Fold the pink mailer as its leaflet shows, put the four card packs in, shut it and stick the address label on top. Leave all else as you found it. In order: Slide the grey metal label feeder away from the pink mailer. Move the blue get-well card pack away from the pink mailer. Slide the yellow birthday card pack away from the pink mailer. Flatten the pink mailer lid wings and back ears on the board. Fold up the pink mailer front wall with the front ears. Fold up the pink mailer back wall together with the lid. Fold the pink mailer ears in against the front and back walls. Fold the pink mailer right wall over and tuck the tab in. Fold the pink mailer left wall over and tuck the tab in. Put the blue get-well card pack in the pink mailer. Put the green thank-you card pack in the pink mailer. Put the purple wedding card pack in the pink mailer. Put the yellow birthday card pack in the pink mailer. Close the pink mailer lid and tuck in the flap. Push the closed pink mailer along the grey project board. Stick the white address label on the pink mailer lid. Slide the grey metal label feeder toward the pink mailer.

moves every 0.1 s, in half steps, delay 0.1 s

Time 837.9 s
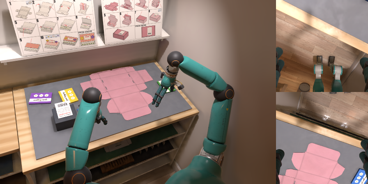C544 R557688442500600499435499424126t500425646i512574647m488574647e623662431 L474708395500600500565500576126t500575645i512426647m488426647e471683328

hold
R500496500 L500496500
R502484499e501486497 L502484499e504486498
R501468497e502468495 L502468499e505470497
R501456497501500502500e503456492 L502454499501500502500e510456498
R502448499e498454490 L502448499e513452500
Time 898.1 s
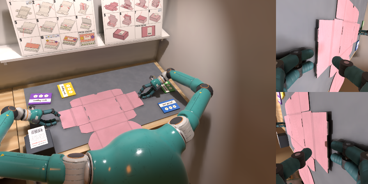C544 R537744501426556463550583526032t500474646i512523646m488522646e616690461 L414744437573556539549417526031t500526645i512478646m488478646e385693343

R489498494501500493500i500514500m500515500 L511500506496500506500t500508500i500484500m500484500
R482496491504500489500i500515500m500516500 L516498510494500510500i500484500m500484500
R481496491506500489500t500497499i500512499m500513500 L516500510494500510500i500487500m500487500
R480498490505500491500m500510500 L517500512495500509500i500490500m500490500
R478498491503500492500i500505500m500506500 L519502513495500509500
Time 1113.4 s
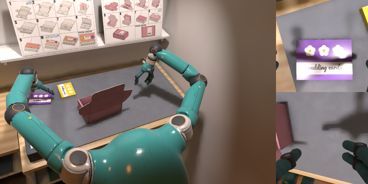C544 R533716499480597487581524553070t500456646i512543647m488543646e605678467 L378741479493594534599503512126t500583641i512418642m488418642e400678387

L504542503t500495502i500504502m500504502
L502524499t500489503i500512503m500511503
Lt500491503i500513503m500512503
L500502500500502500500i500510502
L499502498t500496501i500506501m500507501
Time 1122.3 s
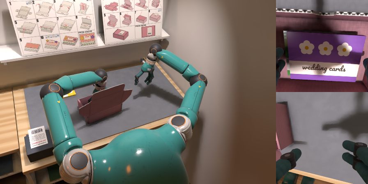C544 R533716499480597487581524553070t500456646i512543647m488543646e605678466 L472743469499600502584500554126t500580643i512425646m488426646e428667410

hold
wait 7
L500496500t500502499i500498499m500497499
L498478501
L497452504499500498500t500494502i500503502m500504502
L489426510t500490502i500511502m500513502
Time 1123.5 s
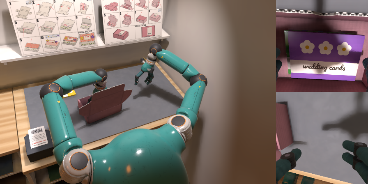C544 R533716499480597487581524553070t500456646i512543647m488543646e605678466 L472741469499600502584500554126t500579643i512422644m488422645e428666410

L476416516497500499500t500487502
L447438529t500493501i500506501m500505500
L423468543t500496501i500501501m500502500
L408490550t500501500i500502500m500501500
L407496551t500501501i500503501m500503501
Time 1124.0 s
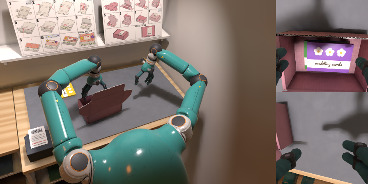C544 R533716499480597487581524553070t500456646i512543647m488543646e605678466 L461725475500600501584500554118t500567646i512432647m488433647e427662408

L408496550t500495502i500508502m500507502
L408498550t500499500i500500499m500501500
L408502550506502504500t500494501i500503501m500504501
L408512550513506509500t500501499i500498499m500497499
L412526548524512518500t500498500i500502500m500501500
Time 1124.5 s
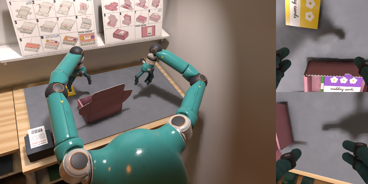C544 R533716499480597487581524553070t500456646i512543647m488543646e605678466 L436724489500600501584500554111t500565647i512436647m488437648e433670413

L416542546534516526500t500503499i500497499m500497499
L417552544543520531500t500502499i500499499
L429554538548520531500t500502499e421498453
L460536523531514519500
hold
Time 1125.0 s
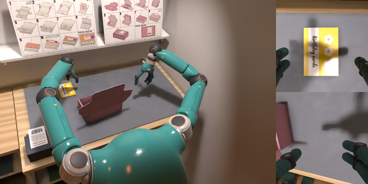C544 R533716499480597487581524553070t500456646i512543647m488543646e605678466 L413735501480592533591505541113t500566646i512435647m488436647e421673407

L501504502503502501500
L500500500503500501500
L500500500
hold
hold
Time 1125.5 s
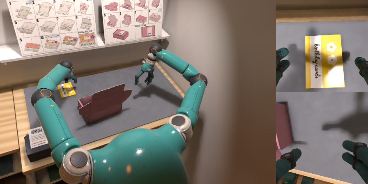C544 R533716499480597487581524553070t500456646i512543647m488543646e605678466 L412736502479590539592505539114t500566646i512435647m488435647e419673406

hold
hold
L502502499
hold
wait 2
L503526501503500501500t500499500i500501500m500501500
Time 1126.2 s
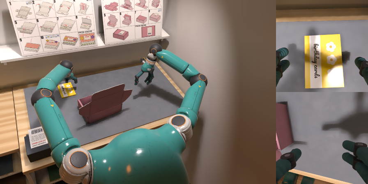C544 R533716499480597487581524553070t500456646i512543647m488543646e605678466 L412736502479590539592505539114t500566646i512435647m488435647e419673406

L504552505505498502500t500496500i500503500m500503500
L504558503504498503500m500502500
L502546504504500503500i500503500m500502500
L501528502501502502500t500491500i500510500m500509500
L500510500t500491500i500512500m500511500
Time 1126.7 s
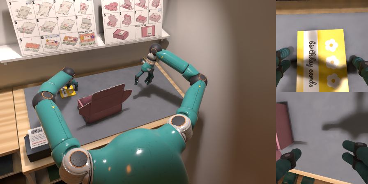C544 R533716499480597487581524553070t500456646i512543647m488543646e605678466 L413748503477588541592505540107t500562646i512439647m488438647e419678407

L499504498t500491500i500512500m500511500
L499504498499502503500t500493500i500505500m500504500
Lt500493500i500504500m500504500
L497504499m500504500
L497504499498502501500t500498500
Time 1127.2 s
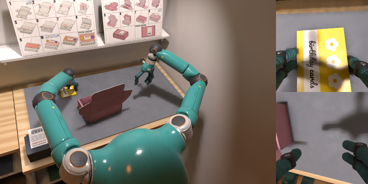C544 R533716499480597487581524553070t500456646i512543647m488543646e605678466 L413748503477588542592506538086t500553646i512451646m488448647e419678407

L496504497t500501500m500501500
L495502489t500497500i500504500m500503500
L493500477t500492500i500507500m500506500
L491500462t500491501
L489500452t500489500i500508500m500509500
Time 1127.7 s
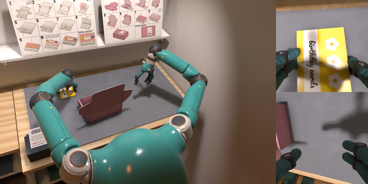C544 R533716499480597486581524553070t500456646i512543647m488543646e605678466 L412748500477588541592506538082t500552645i512456646m488449647e417677405

L488500442m500511500
L487500435t500491500
L486500433t500494500i500501500m500509500
L485500434t500496500i500498500m500508500
L487500440t500497500i500497500m500507500
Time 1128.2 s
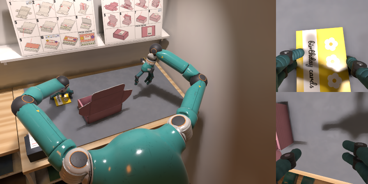C544 R533716499480597486581524553070t500456646i512543647m488543646e605678466 L409748483477588541592506538078t500551645i512462646m488449647e405671393

L489500448t500498500i500496500m500506500
L492500460e485486472
L494500472t500498500m500504500
L496500486t500499500i500501500m500501500
L498500496500498500500t500501500i500501500m500499500
